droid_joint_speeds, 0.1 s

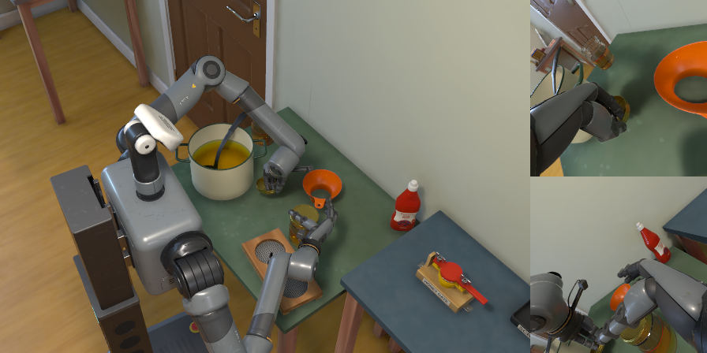R joints -3 40 -33 125 28 -15 91, 507 -32 192, 14 98 -13, 99 -15 -6, 96, tips 17 -13 122, 29 106 123, 6 107 124, -18 107 121. L joints 100 48 -118 94 -93 74 -42, 507 165 82, -8 -13 -99, -26 -95 14, 0, tips 17 -39 123, 24 -58 124, 6 -51 124, -13 -52 121. Torso joints 608. Base. Camera -177 -966 1644, 32 57 -75, 88 -48 1

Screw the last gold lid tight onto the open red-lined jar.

[-0.07, -0.10, -0.02, 0.00, 0.21, 0.56, 0.02, 0.00, 0.000, 0.000, 0.000, 0.000, 0.000, 0.000, 0.000, 0.000, 0.000, 0.000, 0.000, 0.000, 0.03, 0.37, 0.33, -0.02, 0.66, 0.11, -0.36, 1.00, 0.000, 0.000, 0.000, 0.000, 0.000, 0.000, 0.000, 0.000, 0.000, 0.000, 0.000, 0.000, 0.000, 0.000, 0.000, 0.00]
